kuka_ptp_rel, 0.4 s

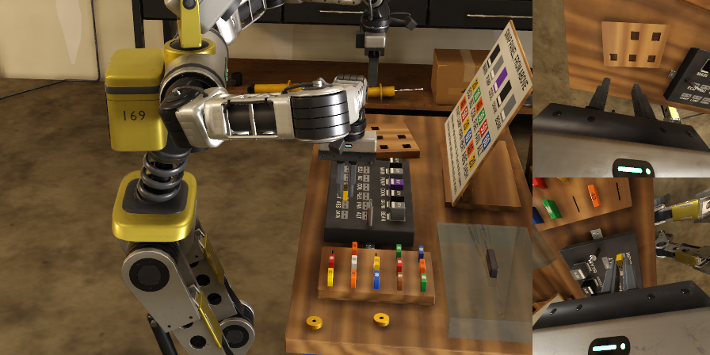R joints 112 42 -112 124 -80 76 -5, 347 -139 107, 0 -1 -100, -99 13 0, 8. L joints 109 60 -101 94 -81 94 -154, 460 327 168, 0 0 -100, -13 -99 0, 39. Torso joints 429. Base. Camera 160 -1653 913, 2 89 -46, 100 -2 0

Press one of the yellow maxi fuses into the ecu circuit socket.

R: PTP_REL {A1 -4.36, A2 -21.41, A3 4.62, A4 -18.07, A5 3.22, A6 -0.11, A7 3.60}
R: GRIP(0.1)
